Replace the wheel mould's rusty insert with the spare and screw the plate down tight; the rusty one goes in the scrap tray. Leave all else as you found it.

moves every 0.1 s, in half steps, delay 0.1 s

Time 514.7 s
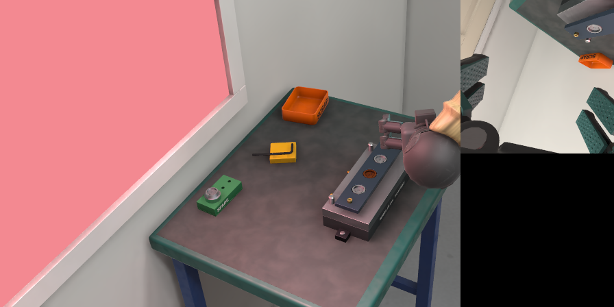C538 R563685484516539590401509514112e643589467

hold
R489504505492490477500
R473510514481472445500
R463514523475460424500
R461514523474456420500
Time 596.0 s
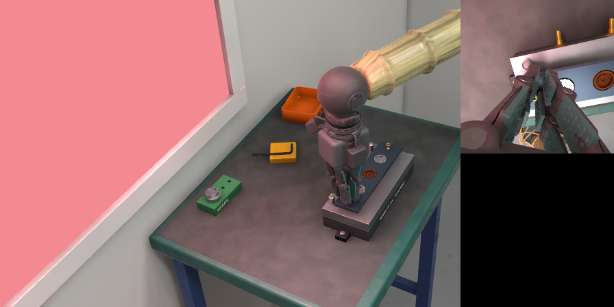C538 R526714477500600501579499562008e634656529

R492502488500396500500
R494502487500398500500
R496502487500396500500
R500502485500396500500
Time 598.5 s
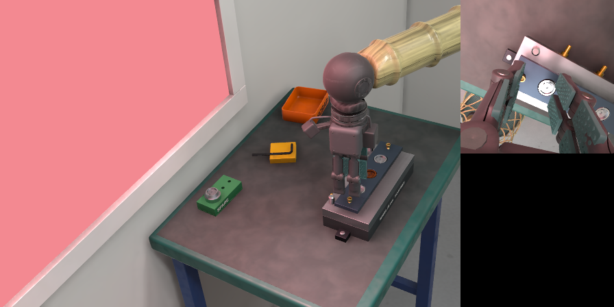C538 R530709481500600500556500583048e641654531

R524498529500604500500
R523498529500604500509
R523498529500604500500
R524500529500604500508
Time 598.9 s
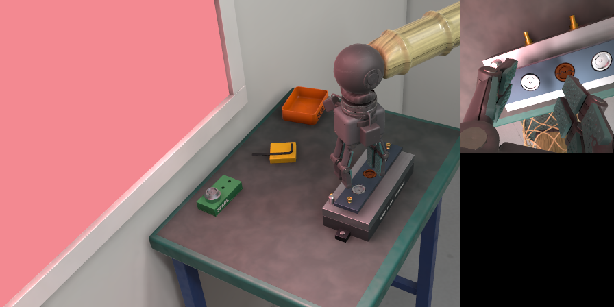C538 R536709487500600500599500517066e649648532

R524500529500604500500e531474500
R521498525500596500500e529476498
R513500515500560500500e516484498
Re504496499
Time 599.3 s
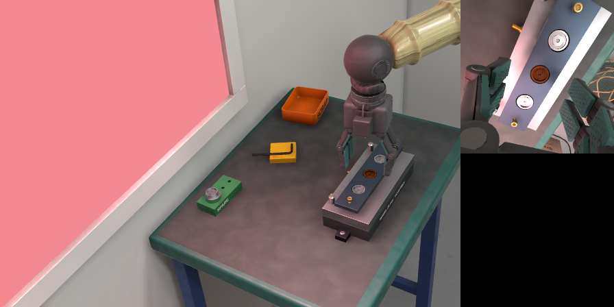C538 R541709493500600500585500447074e655643531

hold
R500500500
R500500500500500500495
R500514500
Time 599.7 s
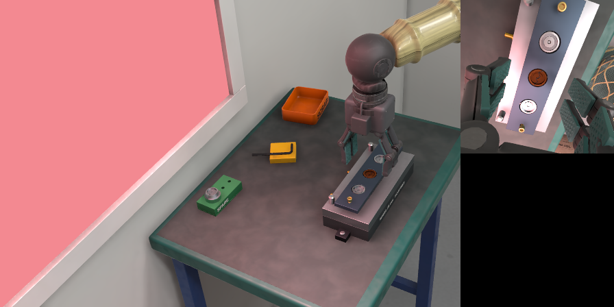C538 R541709493500600500583500444074e655643531

R500528500500500500493
R500532500
R501528498
R501522498
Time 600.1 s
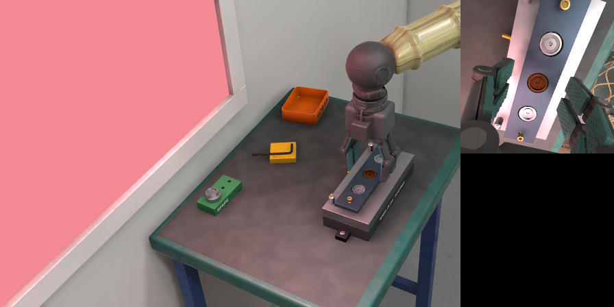C538 R541715493500600500583500444066e654645532

R500516500500502500500
hold
R500502500
R500500500502500499460
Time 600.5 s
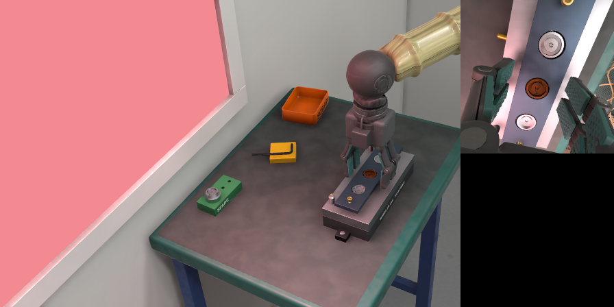C538 R541718493500600500582500443066e654646533

R500500500502500499460
R499500498500500500460
R499500498500500500460
R500500500500500500490
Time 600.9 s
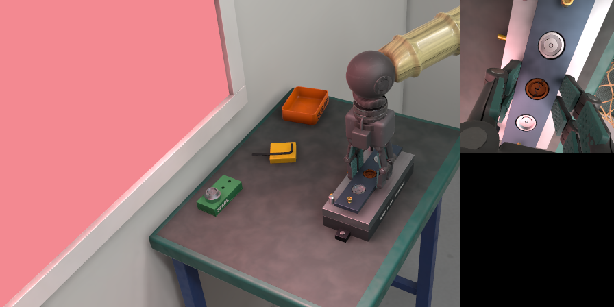C538 R541718493500600501582500443050e654646532

R500496500500500500490
R500490500500500500490
R499486498
R499482498
hold
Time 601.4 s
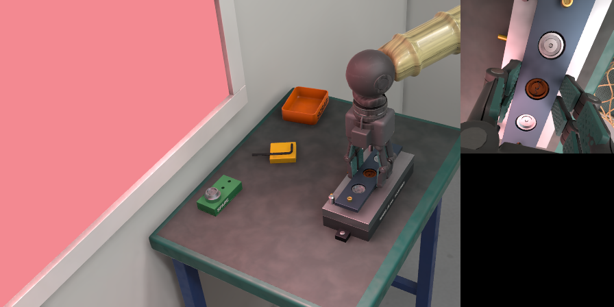C538 R541717493500600501582500443050e654645532

hold
hold
R498474499
R489454499
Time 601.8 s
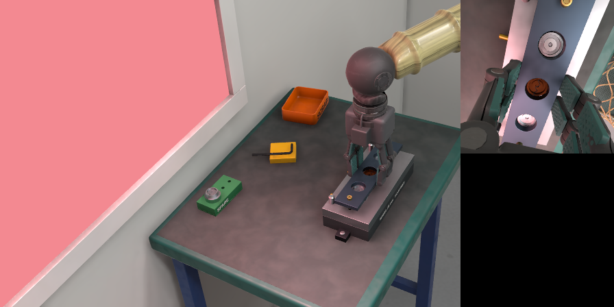C538 R541716493500600501582500443050e654644532

R454454498
R416468496
R393492496
R391510495
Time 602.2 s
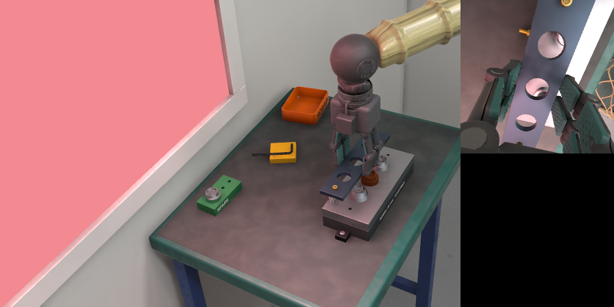C538 R528708493501600500582499443050e640643526

R395528496502498501500
R401544496
R412562497
R429570499
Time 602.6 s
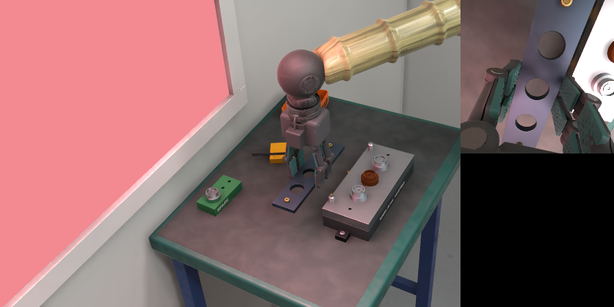C538 R505716492501600501583499444050e620651518

R458546499
R487514499
hold
hold
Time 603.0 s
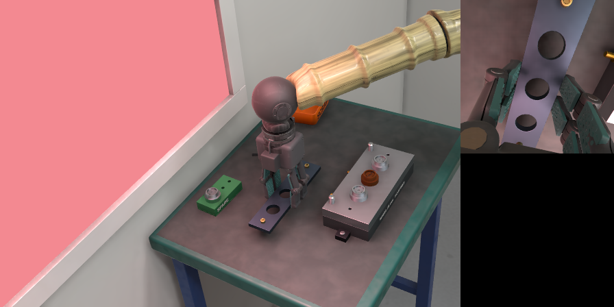C538 R498725492500600501583500444050e615655516

hold
hold
R501494498
hold
